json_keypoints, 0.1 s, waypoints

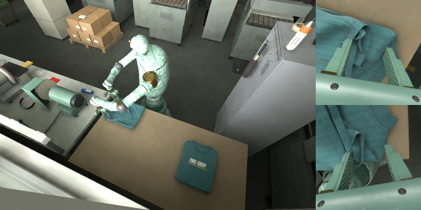R 415 85 48, -21 14 -97, 80 -55 -25, 50. L 519 265 46, -22 14 -97, 80 -54 -26, 50. Base. Camera 219 1113 1283, -14 -57 -81, -98 21 2
{"right": {"points": [439.5, 68.7, 164.1, 386.9, 104.7, 56.6, 442.2, 66.2, 39.2]}, "left": {"points": [545.7, 247.7, 162.2, 547.2, 245.6, 37.3, 491.3, 283.5, 55.5]}, "base": [0.0, 0.0, 0.000]}

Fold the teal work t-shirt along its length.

{"right": {"points": [430.4, 75.6, 172.8, 388.4, 104.0, 58.6, 445.0, 64.7, 49.2]}, "left": {"points": [537.5, 253.4, 172.0, 551.3, 243.1, 48.2, 493.9, 281.8, 58.3]}, "base": [0.1, -0.1, -0.001]}
